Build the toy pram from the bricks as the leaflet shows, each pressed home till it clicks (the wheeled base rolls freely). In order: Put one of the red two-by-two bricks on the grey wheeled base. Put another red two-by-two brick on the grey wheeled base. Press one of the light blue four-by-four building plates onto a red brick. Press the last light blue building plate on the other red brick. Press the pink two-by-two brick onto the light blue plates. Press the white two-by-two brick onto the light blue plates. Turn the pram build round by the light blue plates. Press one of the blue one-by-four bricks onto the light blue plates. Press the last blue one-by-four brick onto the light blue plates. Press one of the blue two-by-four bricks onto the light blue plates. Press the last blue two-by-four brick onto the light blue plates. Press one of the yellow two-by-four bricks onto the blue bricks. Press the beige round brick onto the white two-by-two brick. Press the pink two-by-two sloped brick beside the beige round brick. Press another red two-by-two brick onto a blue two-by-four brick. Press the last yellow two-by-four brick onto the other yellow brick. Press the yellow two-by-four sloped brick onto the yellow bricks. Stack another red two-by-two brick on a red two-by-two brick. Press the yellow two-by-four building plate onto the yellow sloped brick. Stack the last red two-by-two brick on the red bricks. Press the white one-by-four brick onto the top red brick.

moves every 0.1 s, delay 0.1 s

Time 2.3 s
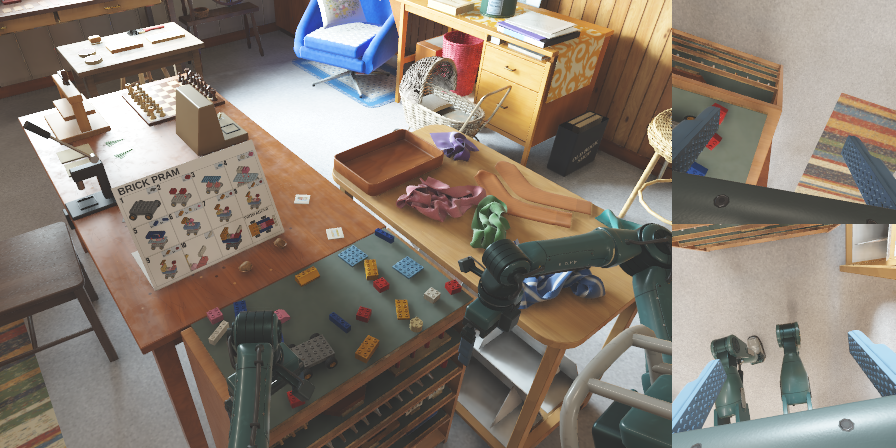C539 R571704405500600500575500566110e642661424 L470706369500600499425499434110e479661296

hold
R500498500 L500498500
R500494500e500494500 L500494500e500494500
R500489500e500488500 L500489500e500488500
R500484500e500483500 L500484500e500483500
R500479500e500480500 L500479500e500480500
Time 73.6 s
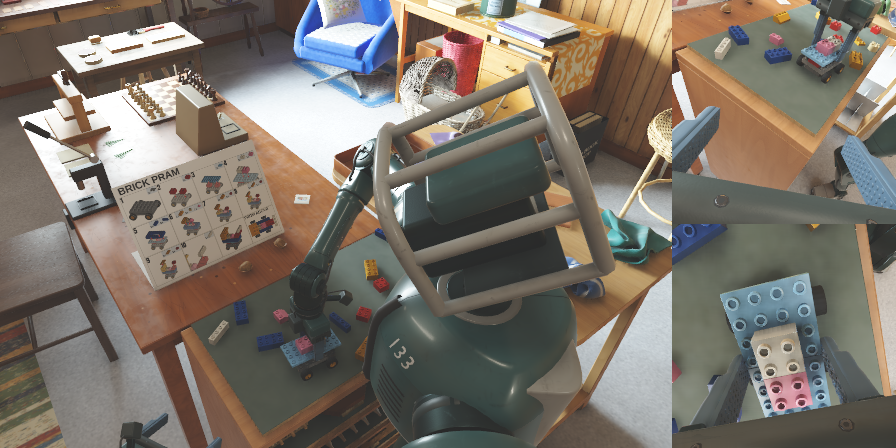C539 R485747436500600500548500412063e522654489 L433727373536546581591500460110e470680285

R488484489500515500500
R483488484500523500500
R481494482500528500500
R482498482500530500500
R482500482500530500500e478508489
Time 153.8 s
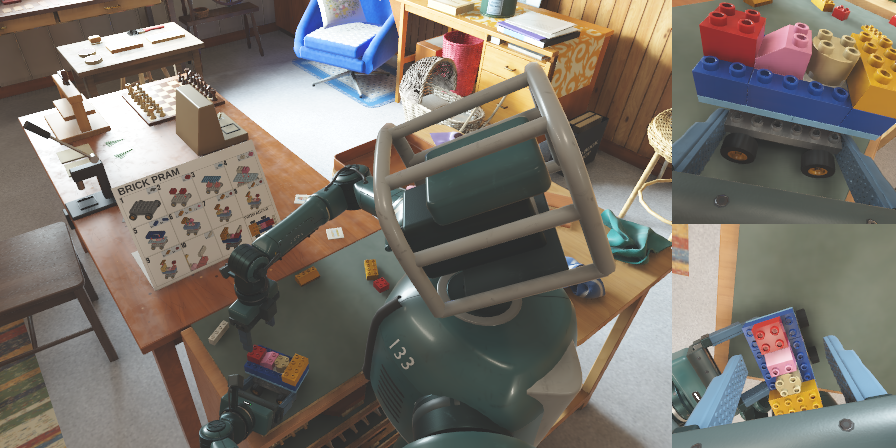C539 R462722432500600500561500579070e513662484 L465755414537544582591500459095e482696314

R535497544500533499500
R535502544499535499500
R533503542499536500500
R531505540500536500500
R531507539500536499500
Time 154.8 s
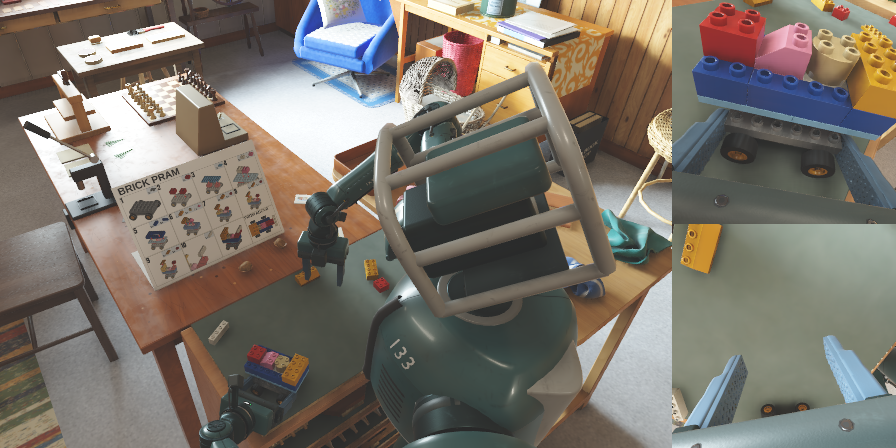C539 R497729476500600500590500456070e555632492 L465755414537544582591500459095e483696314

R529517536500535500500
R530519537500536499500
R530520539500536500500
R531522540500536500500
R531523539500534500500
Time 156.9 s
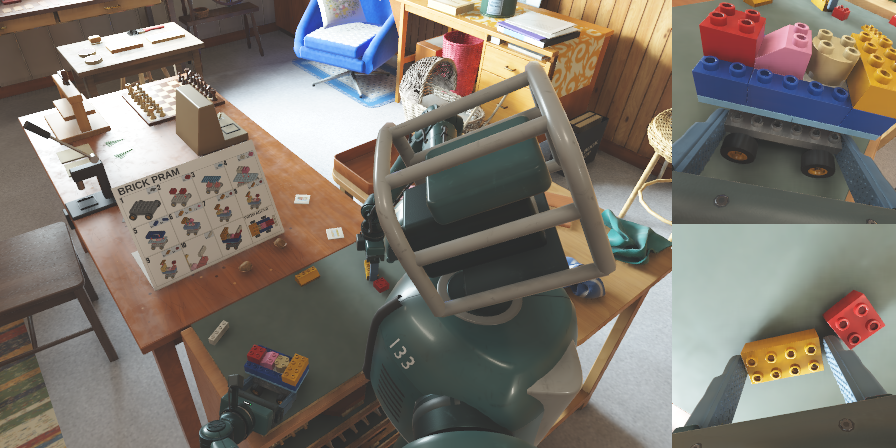C539 R524757510500600500508500400070e554635492 L465755414537544582591500459095e483696314

hold
hold
R499500500500500500484
hold
hold
hold
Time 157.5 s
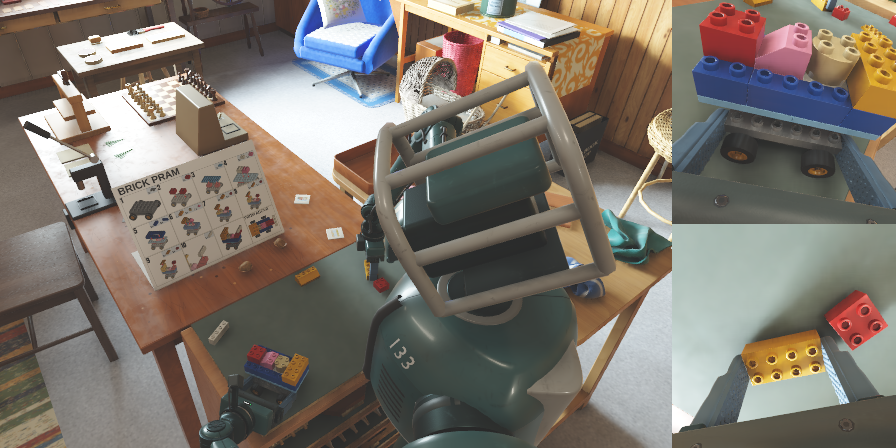C539 R524757510500600500508500400063e554635492 L465755414537544582591500459095e483696314

R500498500
R500485500
R499469498500499500500e520479494
R495457489500490500500
R489455477500478500500
R482466463500469499500
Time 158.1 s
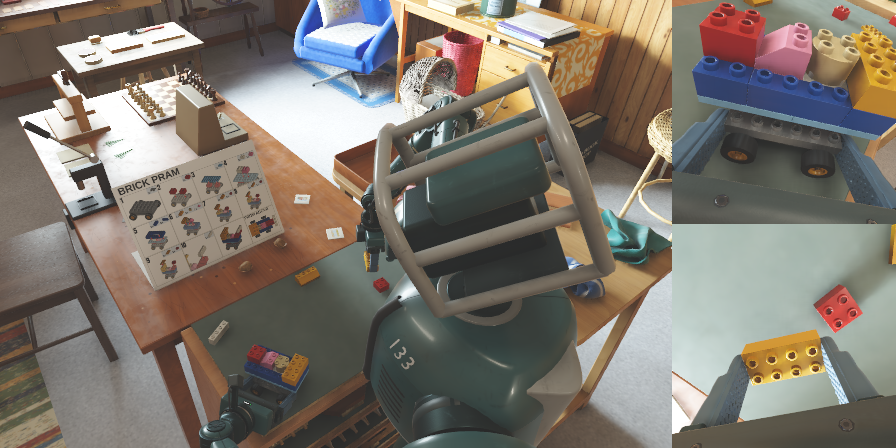C539 R522740505499600500524500403063e563624489 L465755414537544582591500459095e482697314

R477481452500464499500
R475491449500461499500
R475495450499460500500
R476496452499461500500e491513506
R477495454500461500500e489517506
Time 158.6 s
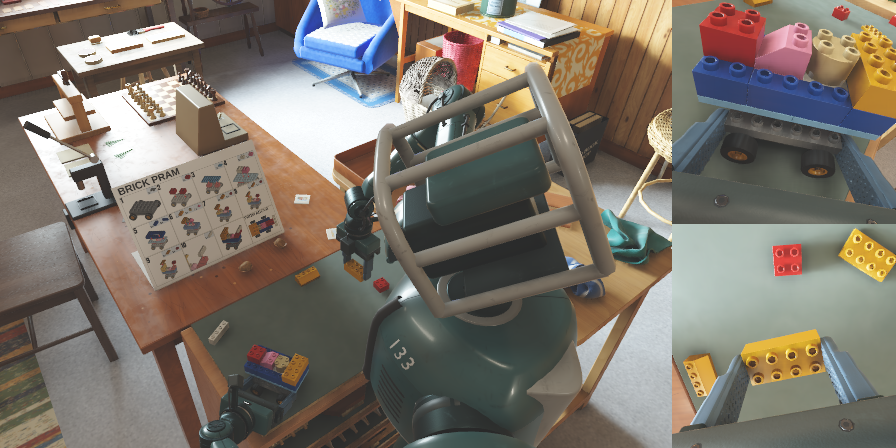C539 R510734481500600500578500437063e560625490 L465755414537544582591500459095e483696314

R478495455500461500500
R478496455500461500500
R477496456500462500500
R476496456500462500500
R474495456499461500500
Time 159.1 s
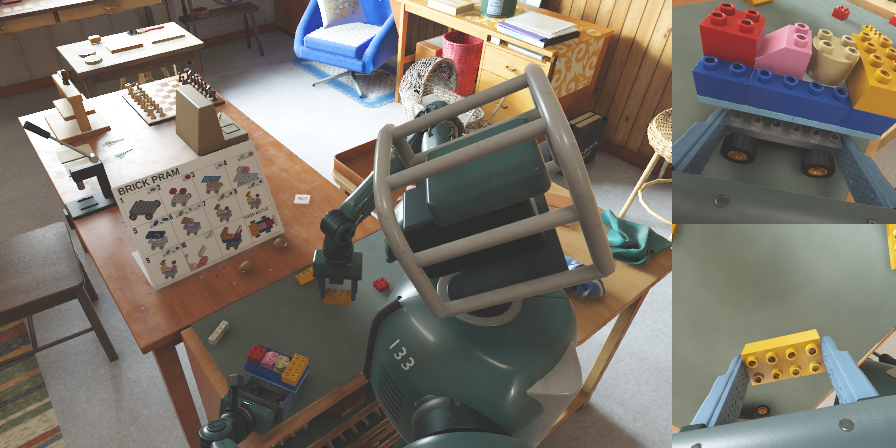C539 R498731457500600500600500506063e549639493 L465755414537544582591500459095e482697314

R473495456499461500500
R474495454500461500500
R476495451500462500500e453540489
R479495448500464500500e450537484
R481496450500467501500e450532478
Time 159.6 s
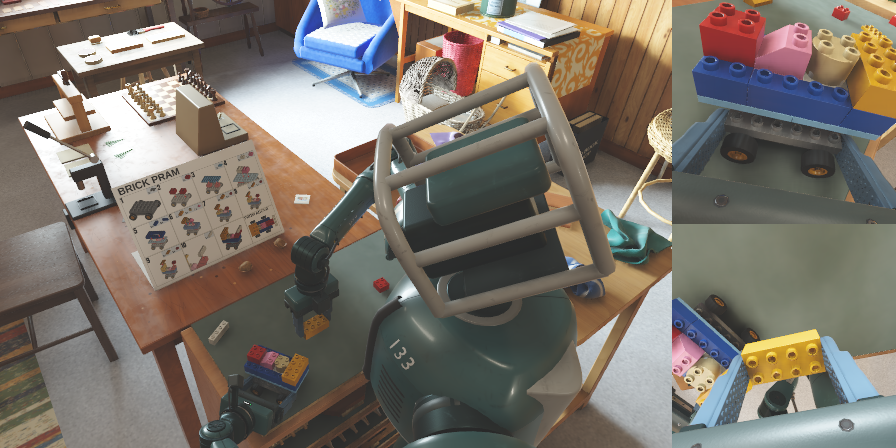C539 R484728428500600500566500576063e526660489 L465755414537544582591500459095e482696314

R483501458500473501500e459528478
R486506469500482500500e469521480
R492508483500491500500
R497507495
R500505500
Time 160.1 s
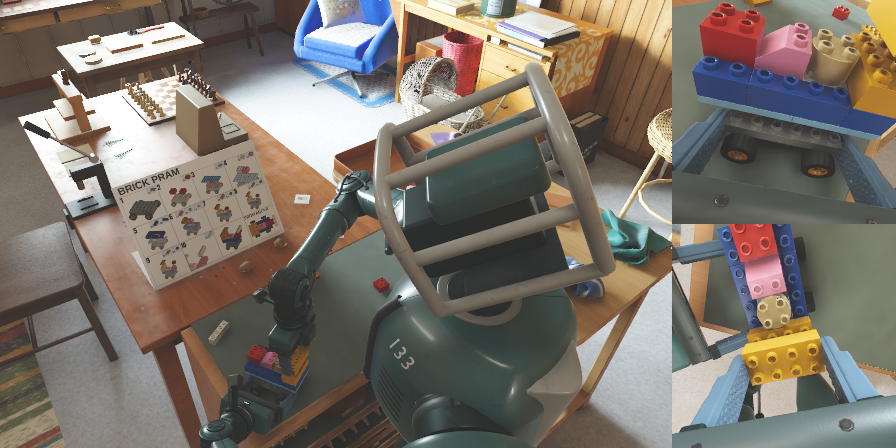C539 R478730414500600500540500592063e512669481 L465755414537544582591500459095e483696314

hold
hold
hold
R500502501500500499500
R499504501
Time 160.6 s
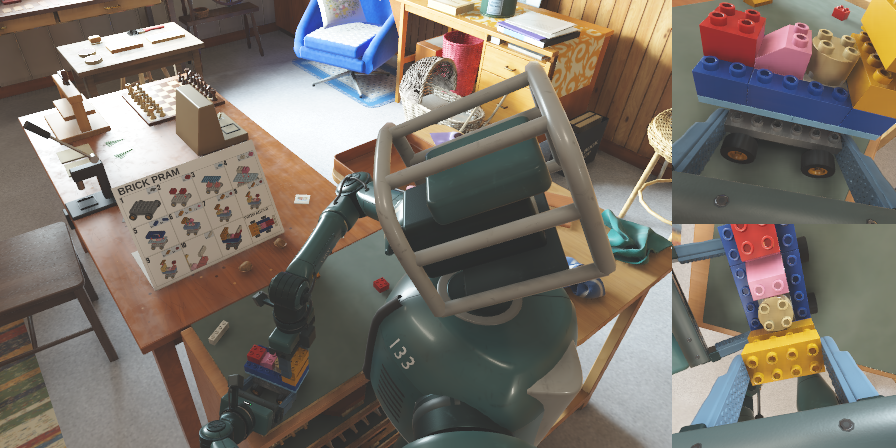C539 R478732414500600500540500591063e512670481 L465755414537544582591500459095e483696314

R499504500
R499504500
hold
hold
hold
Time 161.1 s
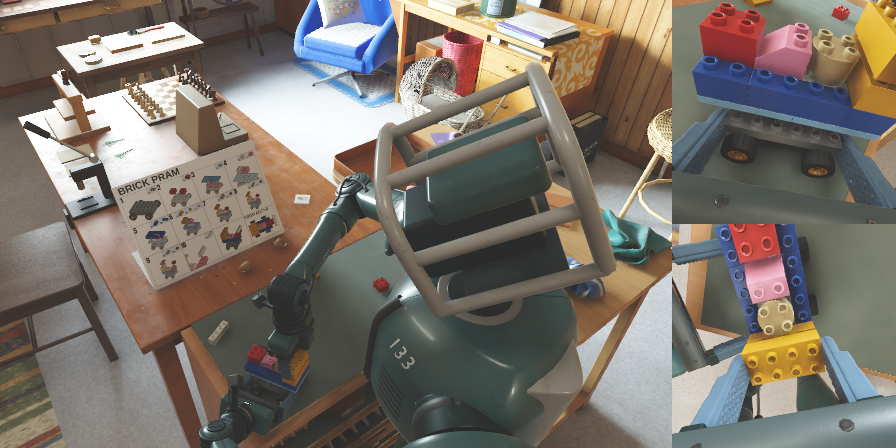C539 R477733414500600500540500591063e512670480 L465755414537544582591500459095e483696314

R501506500
R502510500
R503513501
R503515501
R502513501
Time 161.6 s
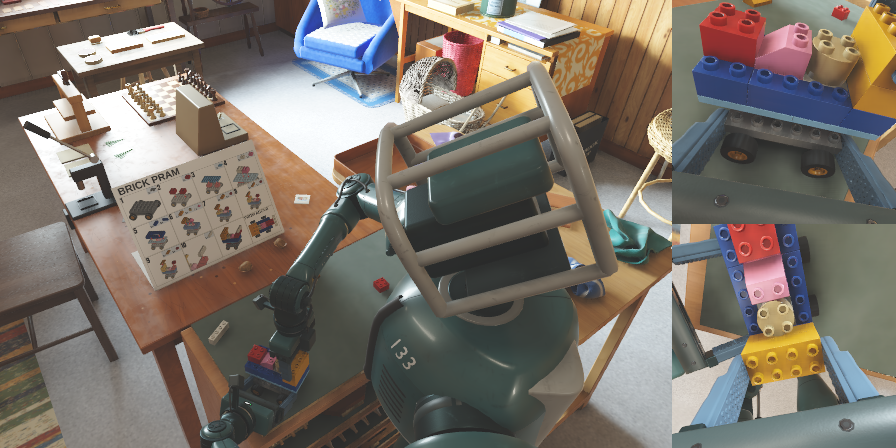C539 R478734414499600500540500591063e512670480 L465755413536544582591500459095e483696314

R502511501
R501505501
R500500501
R500499501
R500499501500500499500
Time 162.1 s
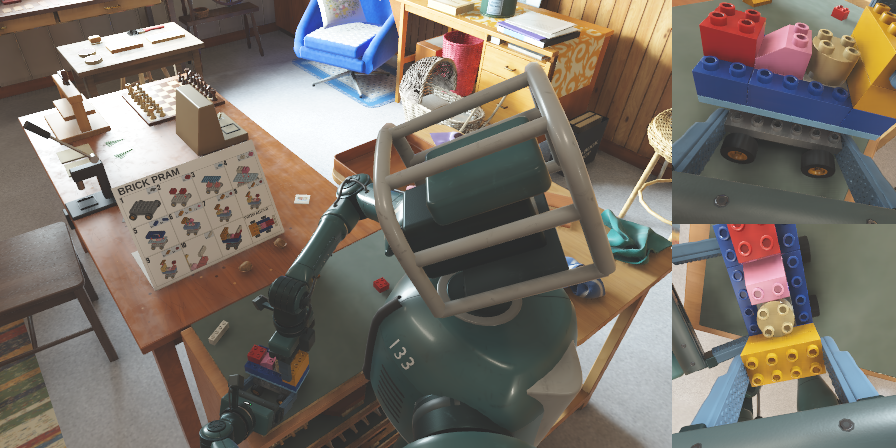C539 R478734414500600500540500591063e512671480 L465755414537544582591500459095e482696314

hold
hold
hold
hold
R500500500500500500500
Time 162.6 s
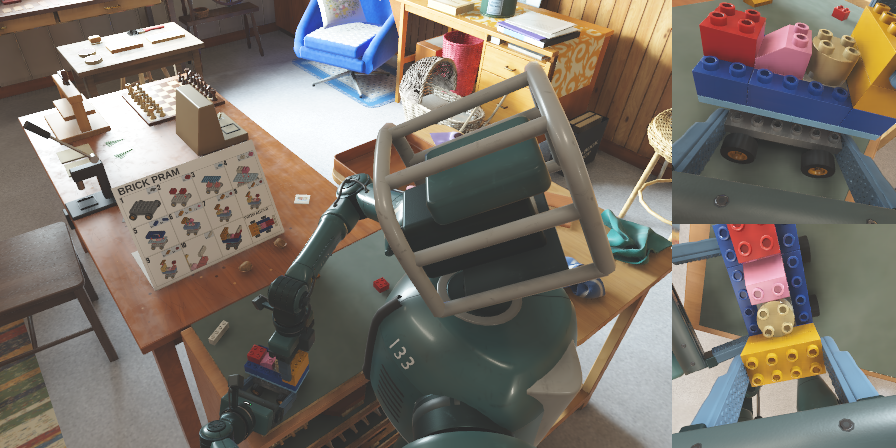C539 R478734414500600500540500592063e512671480 L465755414537544582591500459095e483696314

hold
hold
hold
hold
R500500500500500500512
hold
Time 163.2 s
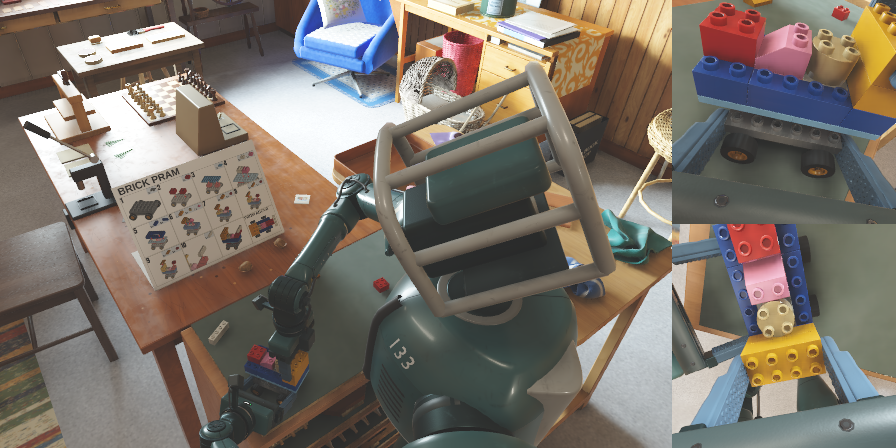C539 R478734414500600500540500592063e512671480 L465755414537544582591500459095e483696314

hold
hold
R500492501
R500478501
R501468510500502499500
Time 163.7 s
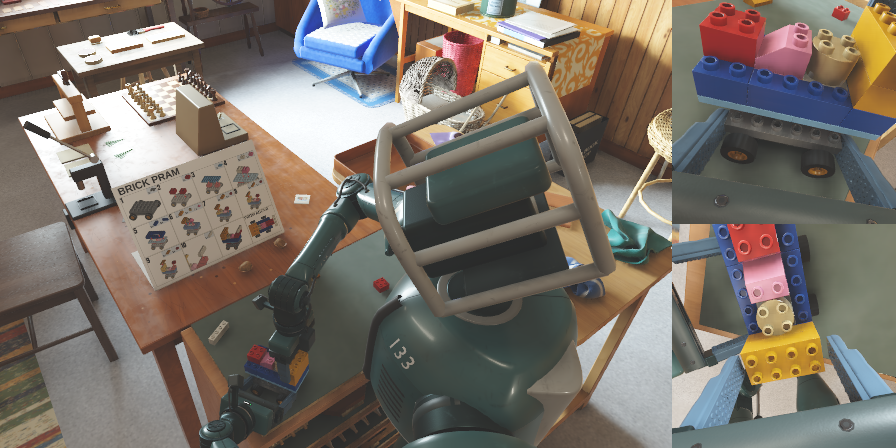C539 R478729414500600500540500592075e512669481 L465755414537544582591500459095e483696314

R501467526500504499500
R501481542500506500500
R501501552500508500500
R501516558500509500500
R501521559500509500500
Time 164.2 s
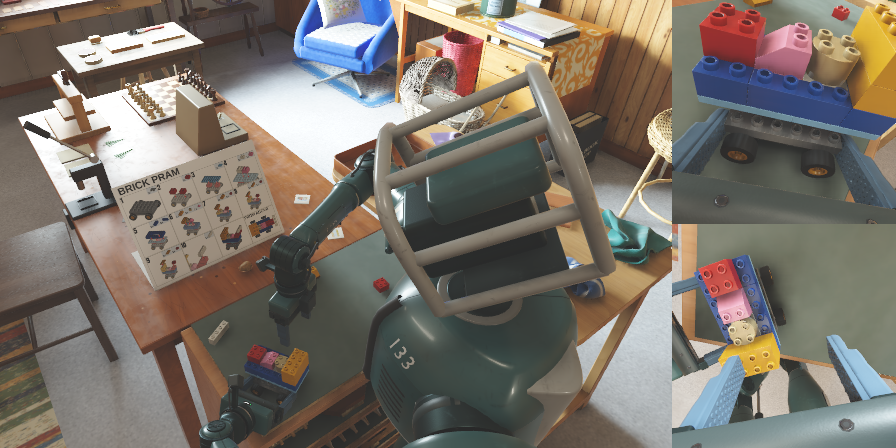C539 R478724437500600499551500586075e529655490 L465755414537544582591500459095e483696314

R501521559500510500500
R501521558500511500500
R501521558501511500500
R501521558501510500500
R501520558500510500500
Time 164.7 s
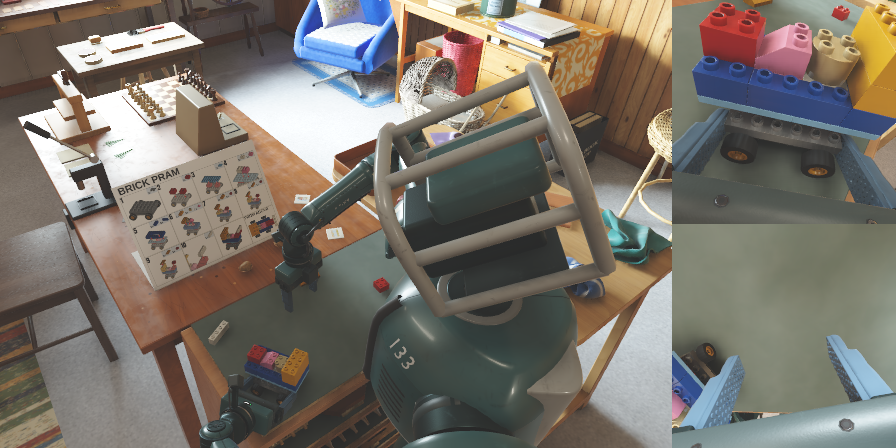C539 R479734465501600500566500575075e541646493 L465755414537544582591500459095e483696314

R502520557500510500500
R502520556501509500500
R501520553501508501500
R501520546501507501500
R500519535500505500500
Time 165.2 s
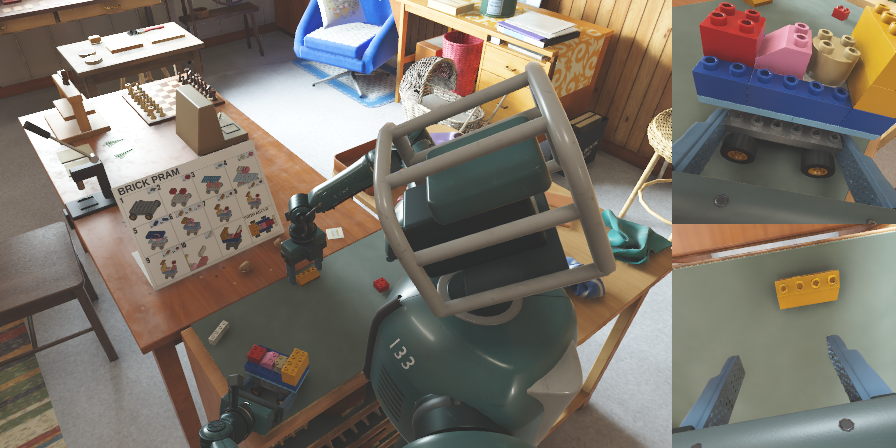C539 R480745496500600500578500563075e541648493 L465755414537544582591500459095e483696314

R500516521500503500500
R500512509
R500507501
hold
hold
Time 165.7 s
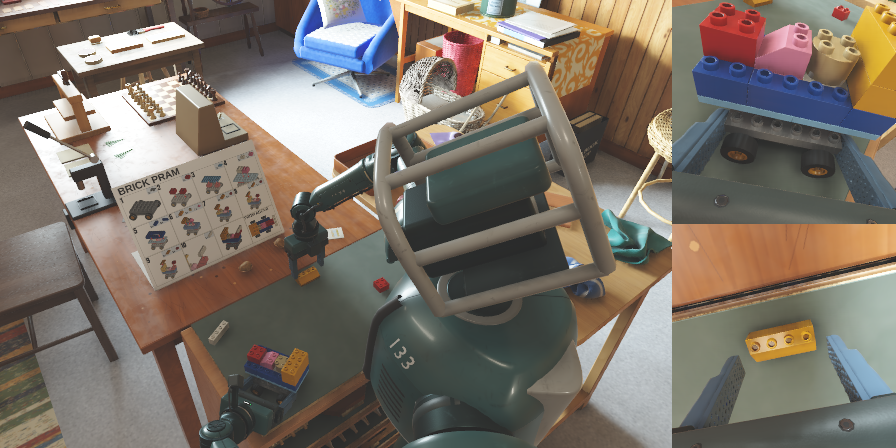C539 R480751503500600500580500560075e539651492 L465755414537544582591500459095e483696314

hold
hold
R499507501
R498514501
R499515500
R500512500
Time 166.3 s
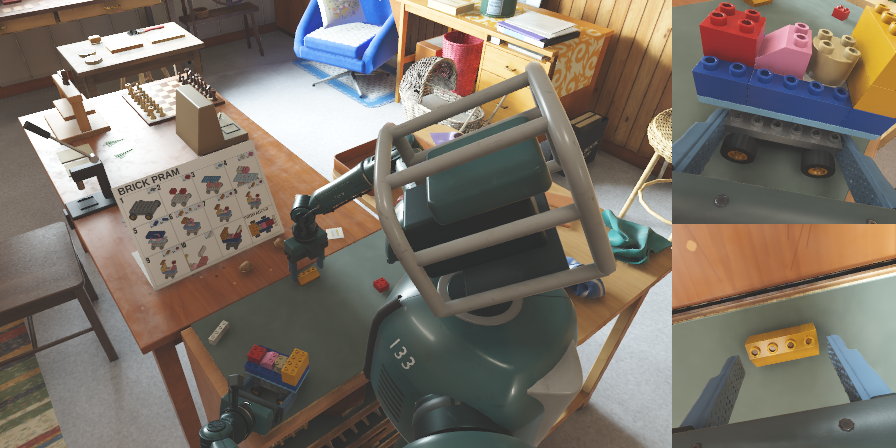C539 R479756503500600500580500560075e537654492 L465755414537544582591500459095e483696314

R500507500
hold
hold
R499501500500500500479
hold
R500500500
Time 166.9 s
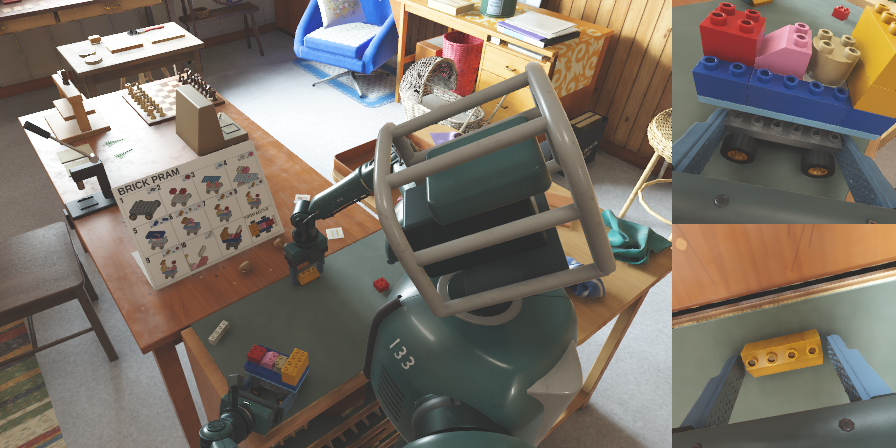C539 R479758503500600500580500560065e536655491 L465755414537544582591500459095e483696314

hold
R500498499
R500487496500499500500
R499475491500498500500
R499468478500496500500
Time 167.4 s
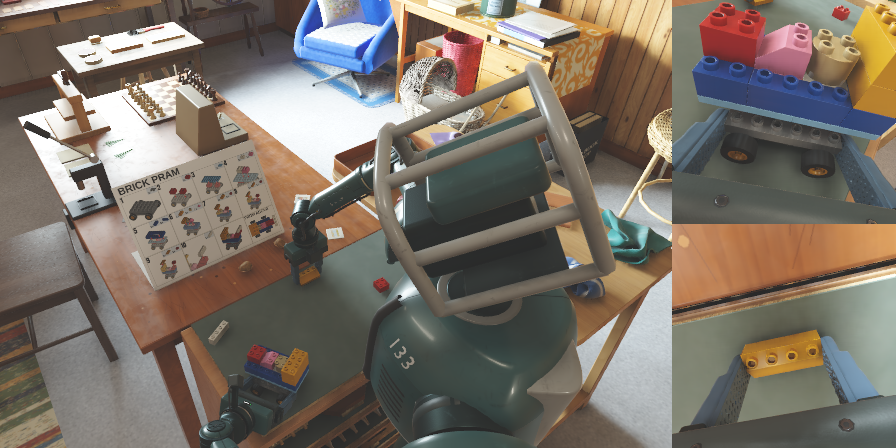C539 R479754502500600500579500561063e538652492 L465755414537544582591500459095e483696314

R499467463500494499500
R499468453500492499500
R499471450499492500500
R499473448499491500500
R499474446500490500500
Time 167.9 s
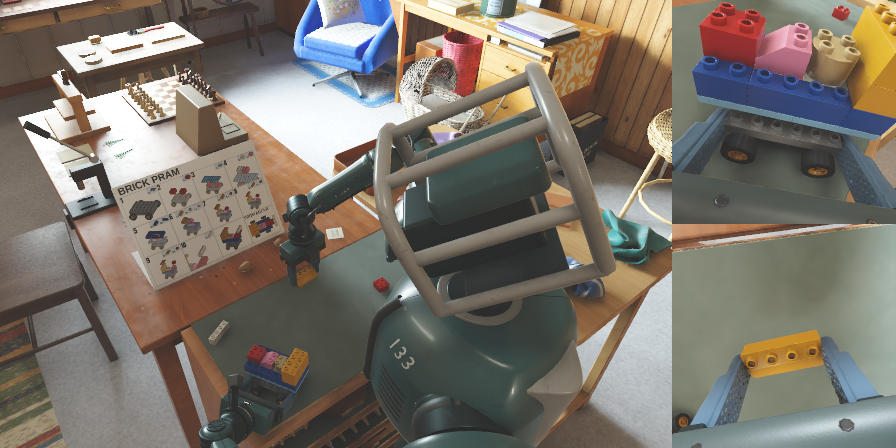C539 R479735477500600500569500572063e543644493 L465755414537544582591500459095e483696314

R499477445500490499500
R499481445499490499500
R498484443499490500500
R498487443500490500500e474519496
R499491441500490500500e466521493
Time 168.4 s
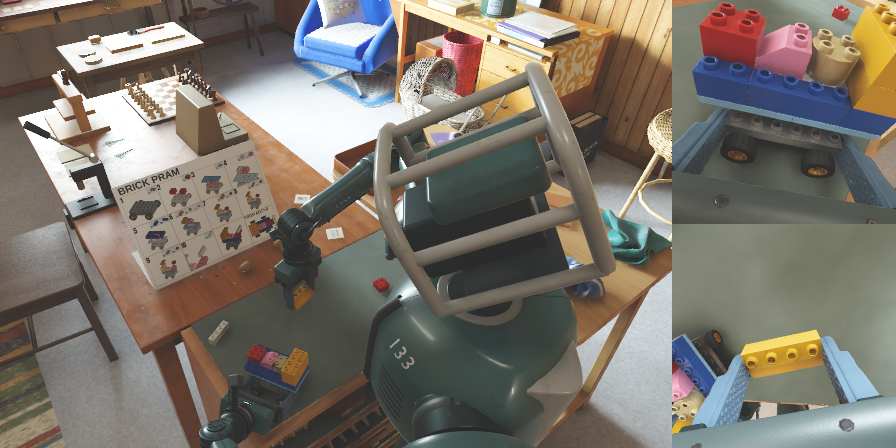C539 R478725450500600500556500583063e535651492 L465755414537544582591500459095e483696314

R498495442500491500500e462527489
R499498444499492499500e460529485
R499499449499493499500
R499503459500495500500
R500507470500497500500
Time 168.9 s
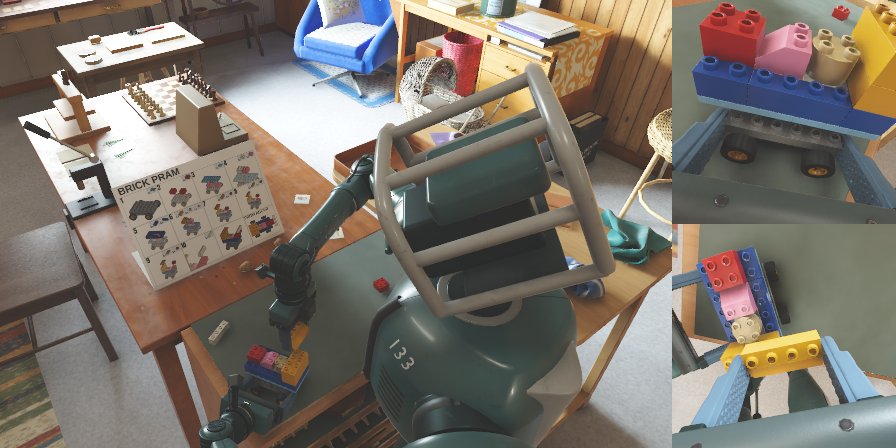C539 R478724418500600500542500591063e514665484 L465755414537544582591500459095e482697314

R500509484499498500500
R499508495
R500505500
hold
hold
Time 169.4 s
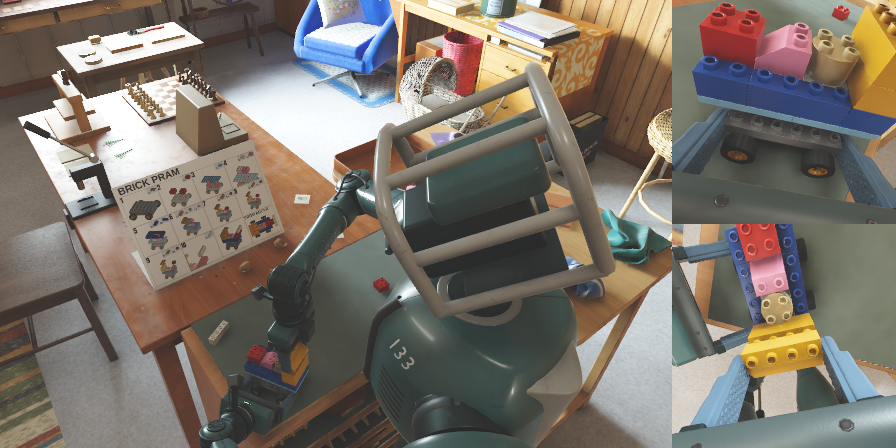C539 R478727414500600500541500591063e512668481 L465755414537544582591500459095e482697314

hold
R499502500
R498504500
R499505500
R500504501
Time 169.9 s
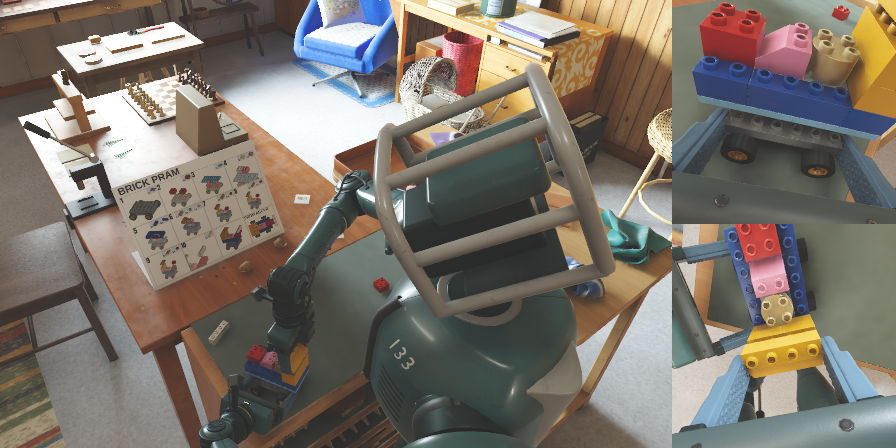C539 R478728414500600499541501591063e512669481 L465755414537544582591500459095e482697314

hold
hold
R500503501
R501507501
R502512501
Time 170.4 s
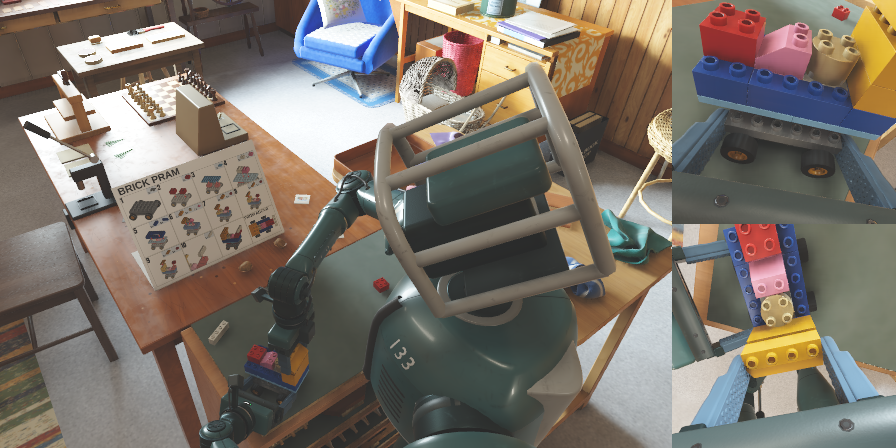C539 R478728414499600500540501591063e512669481 L465755414537544582591500459095e483696314

R502515501
R502515501
R502514501
R502512501
R501507501
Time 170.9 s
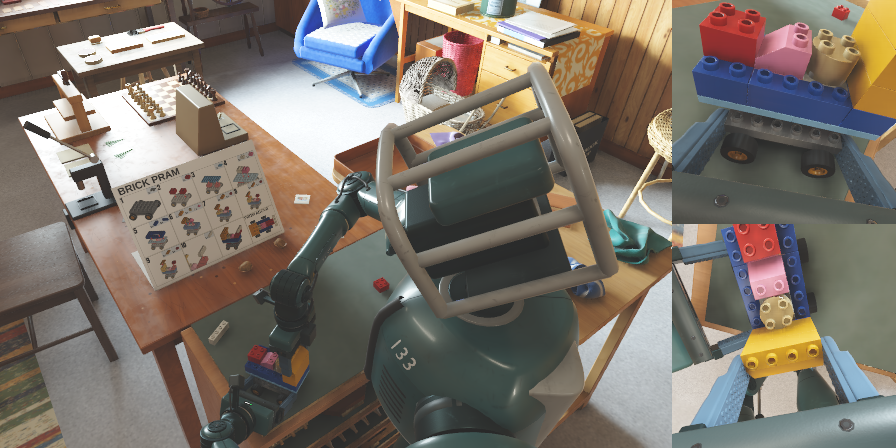C539 R478729414499600500540500591063e512669481 L465755413536544582591500459095e483697314

R499501501
R499500501
hold
hold
R501500500500500500511
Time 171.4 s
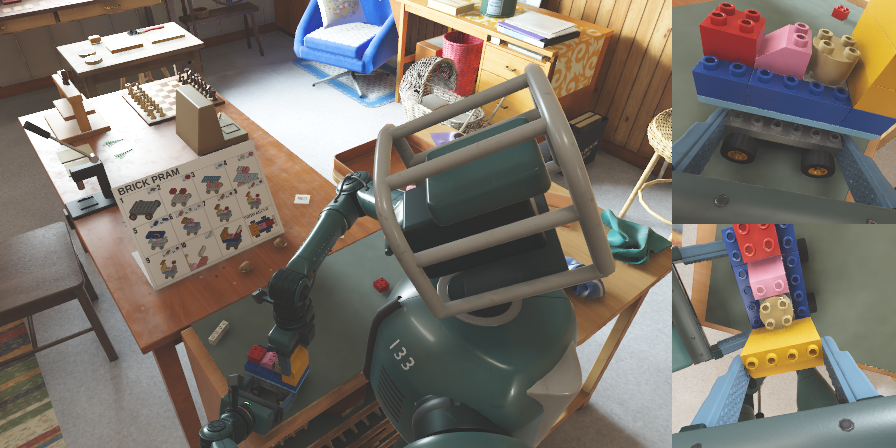C539 R478729414500600500541500591063e512669481 L465755414537544582591500459095e482697314

hold
hold
hold
R499492500
R499477501
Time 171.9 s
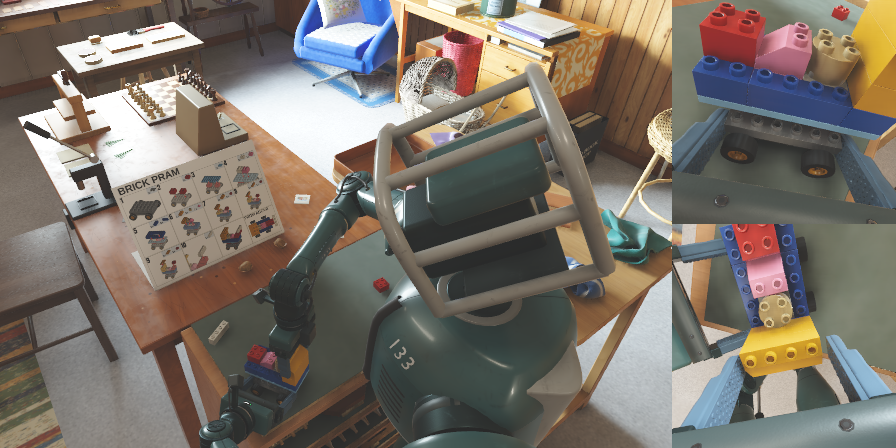C539 R478728414500600500541500591074e512669481 L465755414537544582591500459095e482697314

R498466509500502500500
R496463524500504499500
R498473540500506499500
R504491553500508500500
R513504559500509500500
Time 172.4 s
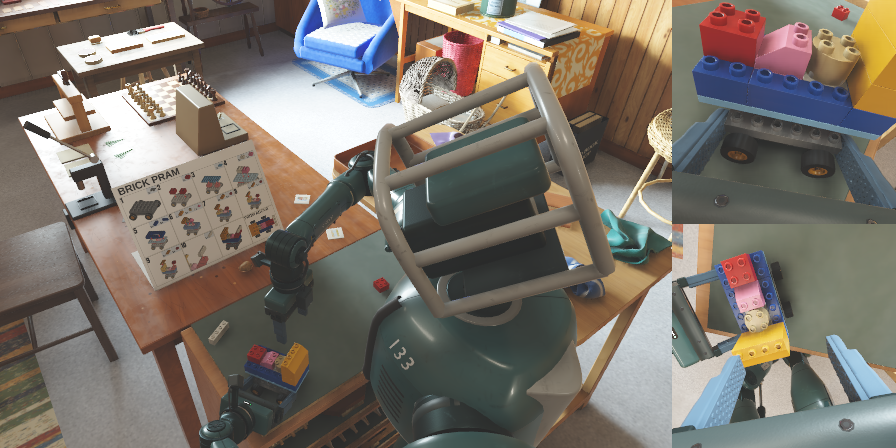C539 R478714430500600500549500587074e524656489 L465755414537544582591500459095e482697314

R521509559500509500500
R528511555500510500500
R535513550501510500500
R542516545501511500500
R546518538500511500500
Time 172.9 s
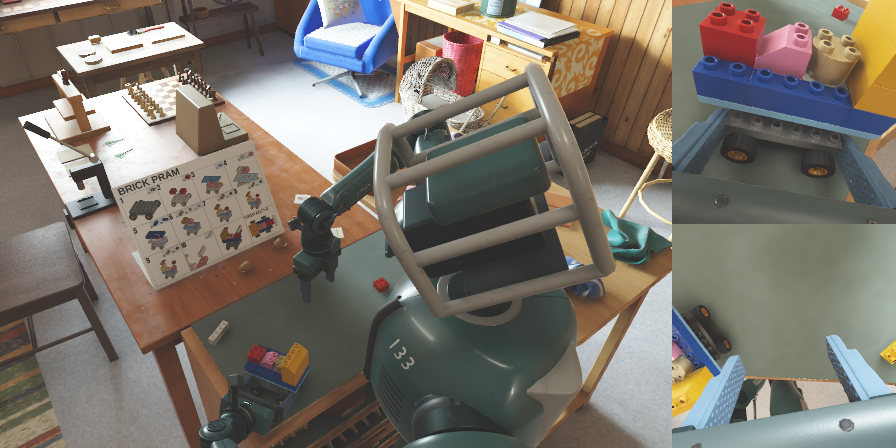C539 R497721461500600500566500575074e554633492 L465755414537544582591500459095e482697314

R549522533500510500500e533467488
R550526529500510500500
R545530529500510500500
R539533536500510499500
R533533540500509500500
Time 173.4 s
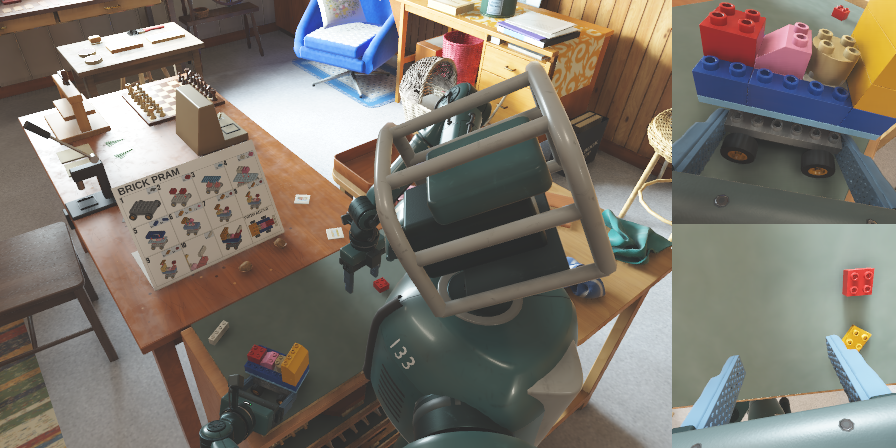C539 R519735477500600500578500563074e564621487 L465755414537544582591500459095e483696314

R530532541500508500500
R524529535500507500500
R517526527501505500500
R511521517
R504513507500501499500
